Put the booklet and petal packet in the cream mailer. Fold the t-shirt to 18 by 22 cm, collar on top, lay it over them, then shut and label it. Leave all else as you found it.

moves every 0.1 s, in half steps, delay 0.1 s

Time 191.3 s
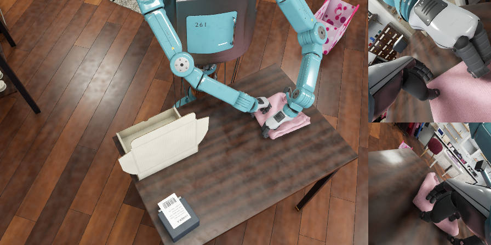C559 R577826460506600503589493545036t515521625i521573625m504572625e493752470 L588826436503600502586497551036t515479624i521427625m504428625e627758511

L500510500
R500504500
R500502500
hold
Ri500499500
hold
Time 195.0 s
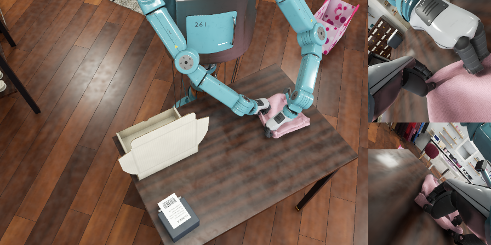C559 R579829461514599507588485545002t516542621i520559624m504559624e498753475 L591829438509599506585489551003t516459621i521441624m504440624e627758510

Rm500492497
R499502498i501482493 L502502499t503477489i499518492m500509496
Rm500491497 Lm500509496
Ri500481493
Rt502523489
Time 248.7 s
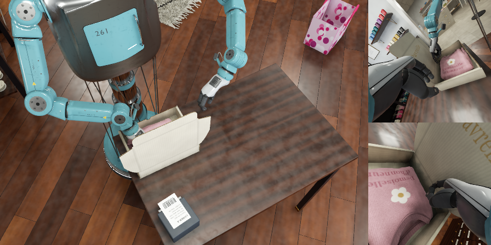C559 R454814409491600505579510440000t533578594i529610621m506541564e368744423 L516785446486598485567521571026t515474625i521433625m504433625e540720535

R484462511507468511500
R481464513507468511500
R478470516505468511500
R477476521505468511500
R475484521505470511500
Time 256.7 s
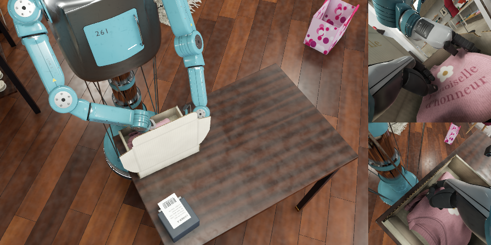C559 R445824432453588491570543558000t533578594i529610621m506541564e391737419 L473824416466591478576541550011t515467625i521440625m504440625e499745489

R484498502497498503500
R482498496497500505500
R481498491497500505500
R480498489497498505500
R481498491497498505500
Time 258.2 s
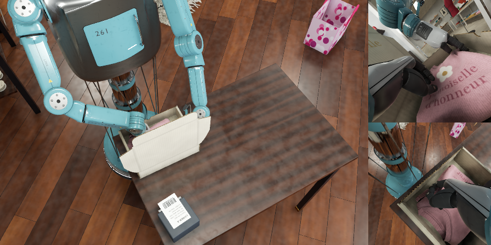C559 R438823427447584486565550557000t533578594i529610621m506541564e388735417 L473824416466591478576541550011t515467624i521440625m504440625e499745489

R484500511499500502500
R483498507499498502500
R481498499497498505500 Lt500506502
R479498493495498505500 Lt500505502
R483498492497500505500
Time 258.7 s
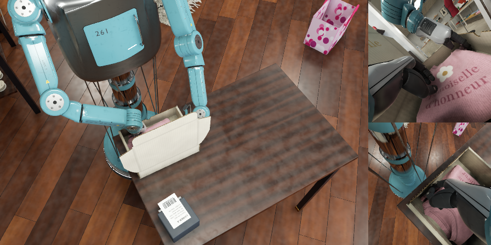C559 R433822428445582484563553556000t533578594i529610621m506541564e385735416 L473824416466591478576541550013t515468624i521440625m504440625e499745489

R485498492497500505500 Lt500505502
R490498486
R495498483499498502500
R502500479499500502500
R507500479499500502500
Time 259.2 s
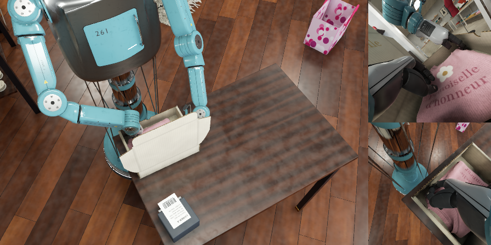C559 R430822424443580482561556555000t533578594i529610621m506541564e383735415 L473824416466591478576541550012t515467624i521440625m504440625e499745489

R506500484 Lt500505501
R504500491e509492495
R499498504
R496490518
R499464519502500499500
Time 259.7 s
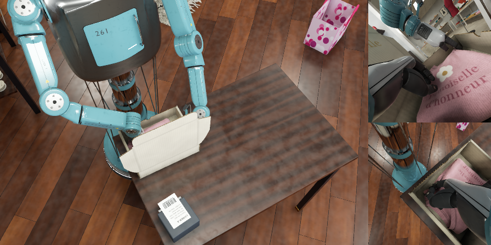C559 R431821423442579481561557555000t533578594i529610621m506541564e385733414 L473824416466591478576541550011t515467624i521440625m504440625e499745489

R504440514501502498500
R506438509500512492500
R508452506499522488500
R505462505498528486500 Lt500506502
R505468505496530485500
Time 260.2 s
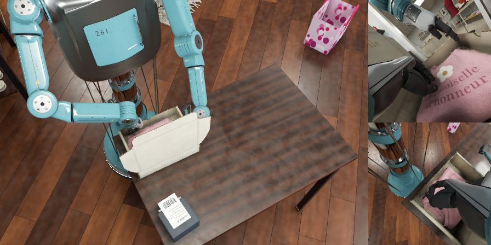C559 R433808426446583487570553548000t533578594i529610621m506541564e379729409 L473824416466591478576541550011t515467624i521440625m504440625e499745489

R505472503496532485500
R503478503496530486500
R502484501496530486500 Lt500506501
R502488501498526486500
R502494501499520488500
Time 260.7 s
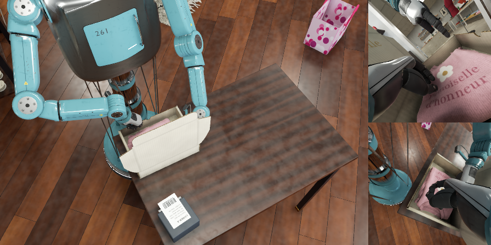C559 R434802427456590498587543524000t533578594i529610621m506541564e368729408 L473824416466591478576541550011t515466625i521440625m504440625e499745489

R502498499498512492500
R500500500499506498500
R500500500500502500500 Lt500506500
hold
hold
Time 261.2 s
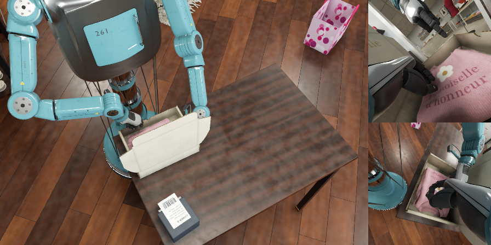C559 R434802428460592500590539516000t533578594i529610621m506541564e364729409 L473824416466591478576541550011t515466624i521440625m504440625e499745489

hold
Rt499494508i499499501m500499504
Rt496470526i496498502m500499522 Lt500506502
Rt491443532i494496503m499526553
Rt485422522i493494503m499559556
Rt486437507i496497502
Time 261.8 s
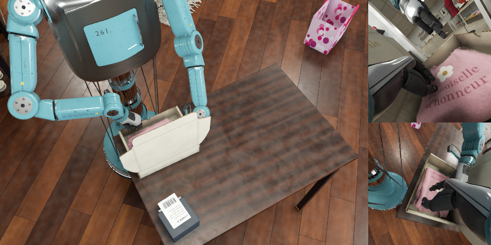C559 R434802428460592500590540517021t528542623i524608623m505547603e364729409 L473824416466591478576541550012t515467624i521440625m504440625e499745489

Rt490461497
Rt495483496m500518500
Rt498493498m500512499
hold
Rt500503500i500499500m500501499 Lt500507501i500499500m500499500
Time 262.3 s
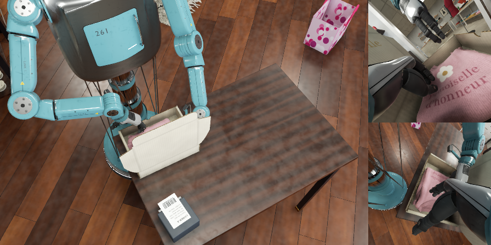C559 R434802428460592500590540517096t515489623i521604625m504604626e364729409 L473824416466591478576541550012t515467624i521440625m504440625e499745489

R499498498499500498500t500505501m500499500 L502500501
R499496496499500496500t500518504i499491503m500494501 L501492504501500498500i500498500
R496492493500500492500t500502501i500499500m500496500 L501474504505500495500t500509501i500497500m500497500
R495486489501498487500t500506501m500498500 L502456506506498492500t500506501i500498501m500499500
R493480483500496484500t500510501i500497501m500497500 L506440509506498492500t500507500i500495500m500495500
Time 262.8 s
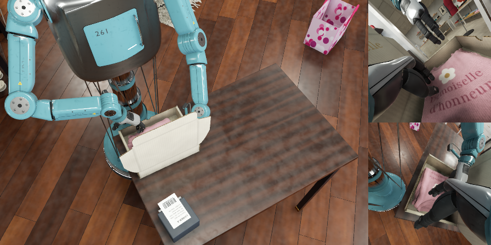C559 R434801426464593500592536517086t515498626i521597627m504601626e362729408 L473820416469593480577537551021t515474625i521438625m504438625e503746493

R492474479499496480500t500497500i500501500m499500500 L511434516506496492500t500497499i500499500m500499500
R494470477501496479500t500503501i500495501m500496500 L518432522506496492500t500500499i500494500m500494500
R496468476501498479500t500493498i500502499m500498500 L524434529506494492500t500496499i500498500m500498500
R495468474500498477500t500498499i500501499m500496500 L532438533507494494500t500504500i500494500m500493500e565466540
R496468476500496477500t500497498i500501498 L537440536505494495500t500501500i500498500m500498500e561462539
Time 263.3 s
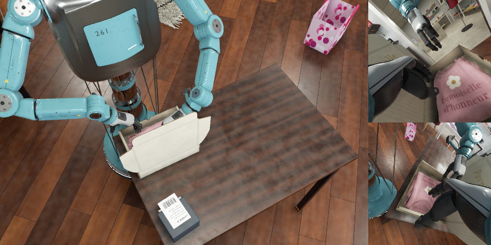C559 R433793421482598499596518519082t515500626i521596627m504598626e351724408 L478803422478596484578527557026t515474624i521433625m504433625e519741506

R497466474501496479500t500500499i500498499m500496500 L539440535507494494500t500506500i500494500m500494500
R498464471501496479500t500502499i500497499m500496499 L538438533507494494500t500501500i500498500m500498500
R498462471502496479500t500504500i500495500m500496500 L538438531505496495500t500505500i500495500m500495500
R500458471505496480500t500504500i500495500m500495500 L537438529505496495500t500501500i500498500m500498500
R502458470505496482500t500505500i500494500m500495500e479470493 L533442524503496497500t500506500i500495500m500495500
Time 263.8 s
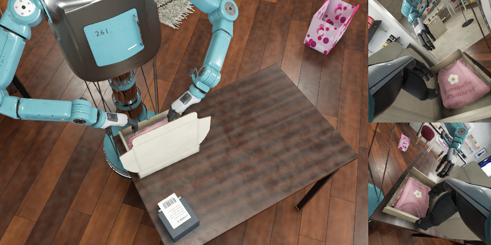C559 R433784414502600500597498523076t515501624i521593625m504592625e341718408 L489787431484598487576520562037t515479624i521427625m504427625e533731516

R503462472504498484500i500495500m500495500 L531448521503496497500t500501500i500499500m500499500
R502472479503498487500t500504500i500495500m500495500 L525460516t500506500i500495500m500495500
R502480485502498491500t500505500i500496500 L515474510502498499500
R500490492t500507500i500495500 L508486506i500497500
R501496496501500498500t500518499i500488500m500494499
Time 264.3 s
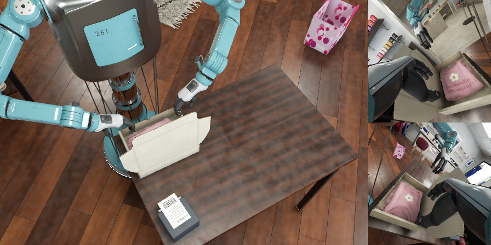C559 R434775408513599503596486525063t515507624i521585625m504585625e337713407 L495776436487598489574517565048t515485624i521421625m504421625e539724522

Rt500502500i500498500m500498500 L502500499
Rt500497500i500503500m500501500
Rm500503500
hold
hold
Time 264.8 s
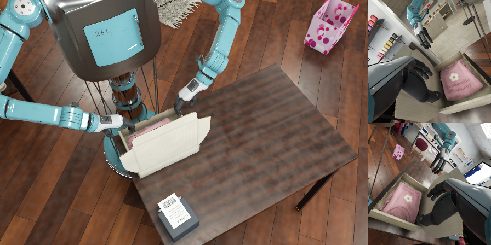C559 R434775408514599503596486525059t515510624i521584625m504585625e337713407 L495776436487598489574517565050t515486624i521421625m504420625e540723523

R499502502t500499500
hold
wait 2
L498502499t500501500i500499500
L495506497500502500500t500502500i500498500m500498500
L490510492t500503500i500497500
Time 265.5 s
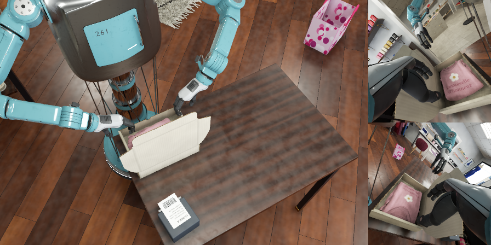C559 R434775408514599503596486525060t515509624i521584625m504585625e337713407 L495776436487598489574517564050t515486624i521421625m504420625e539723522

L483516490500504500500
L478522487499506498500t500505500i500495500m500495500
L475528486501506498500t500502500i500498500m500498500
L473534485502506499500t500507500i500493500m500493500
L471538483500506500500t501502500i500498500m500498500
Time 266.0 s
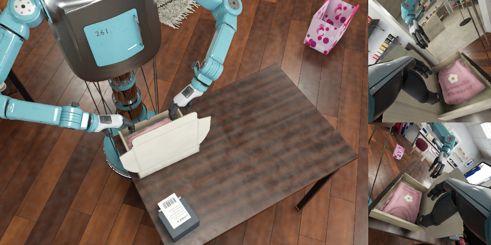C559 R434775408514599503596486525060t515509624i521584625m504585625e337713407 L490782432487599490577516561059t515490624i521416625m504416625e537727518

L473540485499508498500t501507500i500493500m501493500
L475540486499508498500t500502500i500498500m501498500
L478540487499508498500t500507500i500493500m500493500
L480542489500506500500t500503500i500498500m500498500
L485542492502506499500t500507500i500493500m500493500
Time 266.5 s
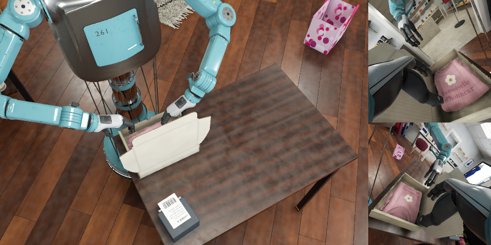C559 R434775408514599503596486525060t515509624i521584625m504585625e337713407 L483793429487599491582516556074t515498625i521408625m504409625e531733511

L488544493501506498500t500503500i500498500m500497500
L490544494499506498500t500507500i500493500m500492500
L493546498t500509499i500492500m500491500
L498546499500502500500
L497548497i500496499
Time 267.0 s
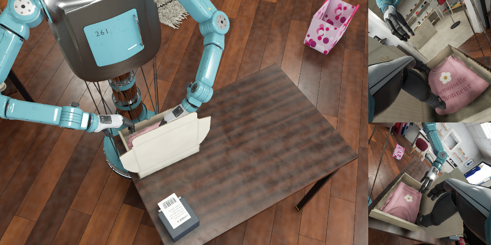C559 R434775408514599503596486525060t515509624i521584625m504585625e337713407 L481805427487599492584515552095t515508624i522398625m504398626e525737507

L497548497
L498548499
L500548500
L500548500
L500546500
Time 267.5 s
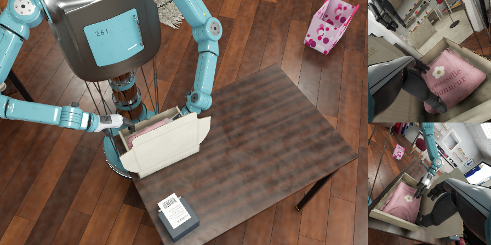C559 R434775408514599503596486525060t515509624i521584625m504585625e337713407 L480817427487599493584515552096t515510624i522396624m504396625e518742503

L500540500
L500532500
L500526500
L500518500
L500510500
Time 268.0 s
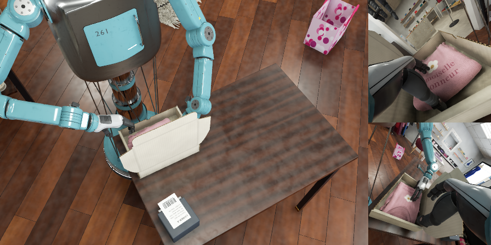C559 R434775408514599503596486525060t515509624i521584625m504585625e337713407 L480826427487599492584515552096t515510624i522396624m504396625e511745500

hold
hold
hold
L498504499501500498500t500497501i500504501
L495506497503498495500t500495501i500506501m500503500
L493506496t500495501m500505500
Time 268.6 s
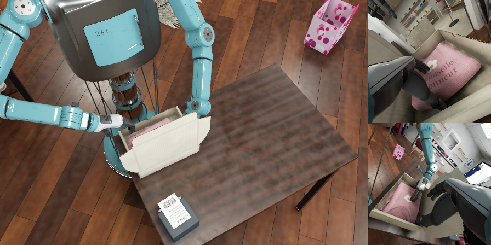C559 R434775408514599503596486525060t515509624i521584625m504585625e337713407 L480827427488599493584514552096t515509624i521397625m504396625e510745500

L493504498500500500500t500495500i500506500m500505500
L495504497t500496500m500506501
L495504497500500500500t500495501i499505501m500503501
L495504497500500500500t500482502i499514502m500508501
L493506498t501469500i499522501m500512500
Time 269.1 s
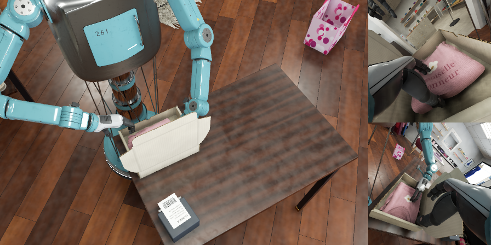C559 R434775408514599503596486525060t515509624i521584625m504585625e337713407 L478827426488599492584515552084t515502625i521404625m504402625e509745499

L495506497501500502500t501467498i499523500m500513500
L496506499t501473496i500518499m500510499
L496508499500500500500t502478495i500516498m500510499
L494508500t502479493i500520495m500518498
Lt501489496i500514497m500514499
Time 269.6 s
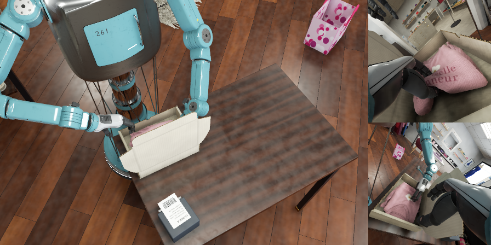C559 R434775408514599503596486525060t515509624i521584625m504585625e337713407 L477827425486599490584517552037t515473624i521425626m504417624e508746498

Lt500495498i500508498m500510500
Lt500499500i500502501m500504501
Lt500501500i500500501m500502501
Lt500501501i500499501
Lt500501501m500502501
L501510504t500501501
L504506507t500506501i501493501m500497501e506496498
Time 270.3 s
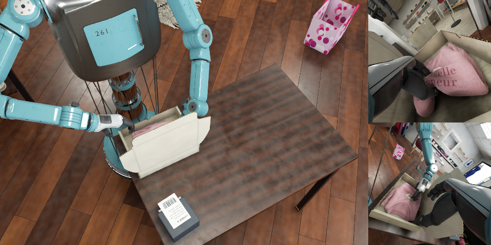C559 R434775408514599503596486525060t515509624i521584625m504585625e337713407 L477827424486598490584517552029t516474624i521433624m504427624e508746498

L508500508t500504500i501495501m500500501
L510488508502500499500t500510500i501489501m500494500
L506472507t500503500i500496500m500501500
L503452503t500507500i500492500m500495500
L502438499t500502500i500498500m500499500
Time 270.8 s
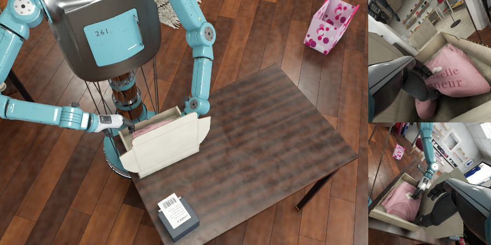C559 R434776408514599503596486525060t515509624i521584625m504585625e337713407 L478824426486599491584517552043t515482624i521424625m504423625e512744501

L504432499t500507500i500493500m500493500
L507434502502498501500t500502500i500499500m500498500
L514438506502496501500t500507500i500494500m500494500
L522440511500494500500t500502500i500499500m500499500e544472523
L529440515500494500500t500507500i500493500m500493500
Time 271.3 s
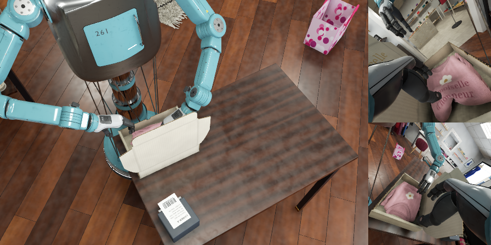C559 R434775408514599503596486525060t515509624i521584625m504585625e337713407 L480807426486599491583516553054t515487624i521419625m504419625e522739506

L534442518502494499500t500502500i500498500m500498500
L536442519502496499500t500503500i500496500m500496500
L536442517502496499500t500499500i500501500m500501500
L533440516t500499500
L530440512502500499500t500498500i500503500m500502500
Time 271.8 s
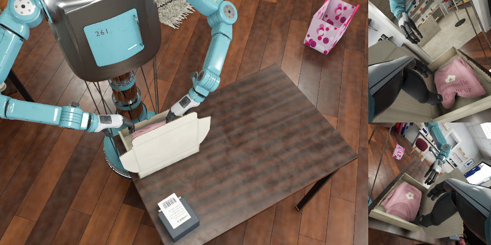C559 R434775408514599503596486525060t515509624i521584625m504585625e337713407 L489791431488599491580515558064t515492624i521414625m504414625e533731513

L527440509503504497500t500495500i500503500
L524442506505506495500t500498500m500502500
L521448502503506497500t500495500i500503500m500502500
L517458502503506497500t500491500i500506500m500504500
L511472501t499500500i500501500m500501500
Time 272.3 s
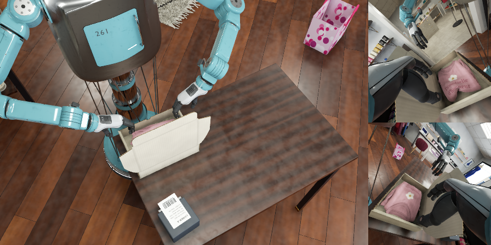C559 R434775408514599503596486525060t515509624i521584625m504585625e337713407 L496776433490599494582511556057t515489624i521417625m504416625e539723516

L506482498502504499500t500503500i500499500
Lt500505500
L502498499
hold
hold
L493506498499500498500t500499500m500501500
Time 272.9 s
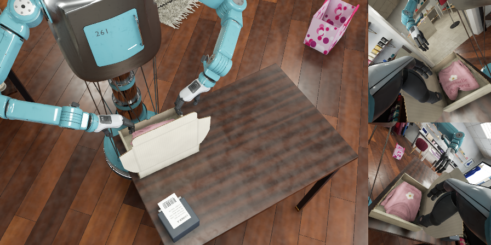C559 R434775408514599503596486525060t515509624i521584625m504585625e337713407 L498771433491599495584510554055t515488625i521418625m504418625e540721515

L488512495501500498500t500497500i500503500m500503500
L478520494503500495500t500495500m500502500
L468530490502502493500t501487498i499508499m500504499
L459540486504502493500t500496500i500504500m500504500
L455548485504502493500t500496500i500504500m500503500
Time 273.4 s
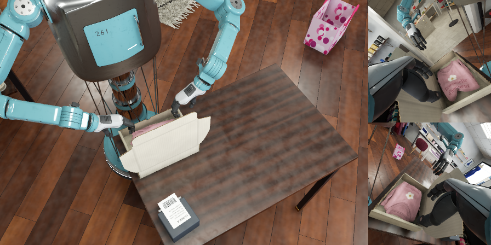C559 R434775408514599503596486525060t515509624i521584625m504585625e337713407 L493776432495600497584506553047t515483624i521422625m504420625e538723512

L457552485504502491500t500488498i500509499m500506499
L457556487505502488500t500497500i500504500m500504500
L460558490506502490500t500498500i500504500m500505500e472518464
L464558491506502490500t499501501i500502501m500504501
L468558490504500491500i500504500m500504500
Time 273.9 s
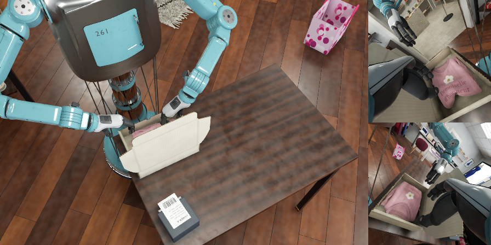C559 R434775408514599503596486525060t515509624i521584625m504585625e337713407 L482790429503600502586497552032t515475624i521430625m504427625e530729502

L467562492504500491500t500497500i500504500m500505500
L469564494504500491500t500497500i500504500m500505500
L471564493504500493500t500496500i500504500m500505500
L478566496502500493500i500504500m500505500
L487566497502500493500t500497500
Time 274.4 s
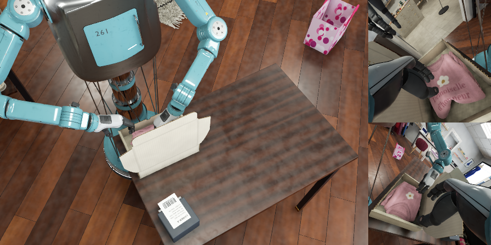C559 R434775408514599503596486525060t515509624i521584625m504585625e337713407 L474806427511599507585488551022t515472624i521435625m504434625e520736495

L496558499t501494499i500504499m500502499
L501548502t500499500i500501500m500501500
L502534501t500495499i500504499m500502500
L503522503t501488497i500508498m500505499
L504512501t500499500i500501500m500501500
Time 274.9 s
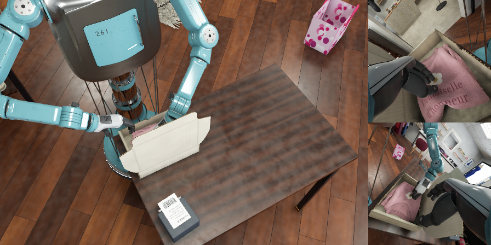C559 R434775408514599503596486525060t515509624i521584625m504585625e337713407 L473820427513599508585484551014t515468624i521439625m504438625e513740493

L505508503t500504501i500496501m500498500
L507506502t499508502m500497501
L510510506i500496501
L512512507
L515512508
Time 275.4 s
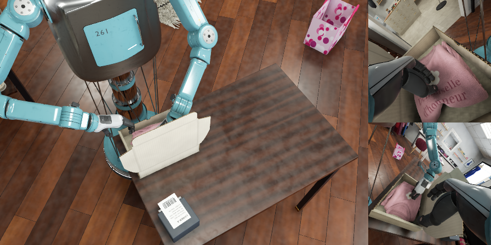C559 R434775408514599503596486525060t515509624i521584625m504585625e337713407 L475823427513599508585485551014t515468624i521439625m504438625e513741493

L517510508
L517508508
L517508510
L518510512
L518510512
